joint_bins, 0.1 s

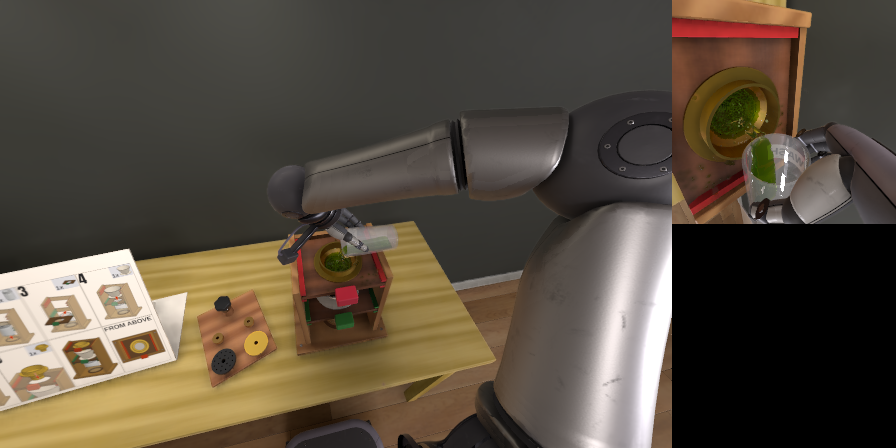R joints 145 21 49 112 -76 -87 45, 423 -121 333, -29 -68 -67, 91 2 -42, 48, tips 12 9 104, 18 69 105, 3 70 105, -10 66 102. Torso joints 804. Base. Head -11 46. Camera 130 -17 698, 68 -14 -72, -20 -98 0

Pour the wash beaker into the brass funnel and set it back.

128 126 128 127 128 127 128 105 128 128 128 128 128 128 128 128 128 128 128 128 128 128 128 128 128 128
